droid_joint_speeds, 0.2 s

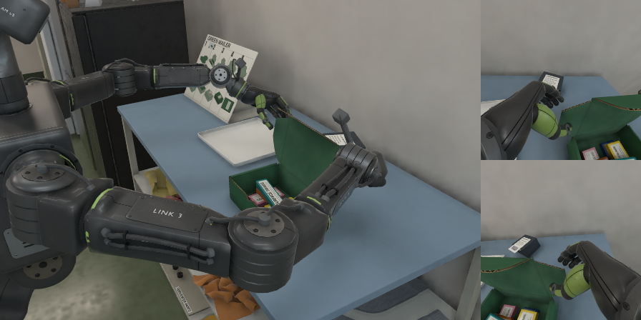R joints 81 44 -83 73 97 -33 46, 673 -164 937, 9 74 -67, 99 -14 -1, 47, tips 15 15 125, 21 78 125, 4 78 125, -13 78 121, -28 80 109. L joints 83 41 -85 66 110 -34 32, 680 159 938, 4 -74 -67, -100 -6 1, 47, tips 15 -16 125, 21 -78 125, 4 -78 125, -12 -78 121, -27 -80 109. Torso joints 343. Base. Camera 70 -802 1437, 39 79 -48, 89 -46 -3

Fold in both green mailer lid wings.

[0.00, 0.00, 0.00, 0.00, 0.00, 0.00, 0.00, 0.61, 0.000, 0.030, 0.000, 0.000, -0.022, 0.001, 0.000, -0.025, 0.000, 0.000, -0.025, 0.001, -0.001, -0.025, -0.001, 0.00, 0.00, 0.00, 0.01, 0.00, 0.00, 0.01, 0.60, -0.001, -0.027, 0.001, 0.000, 0.024, 0.001, 0.000, 0.024, 0.001, 0.001, 0.027, -0.002, 0.001, 0.031, 0.000, 0.000, 0.000, 0.000, 0.00]
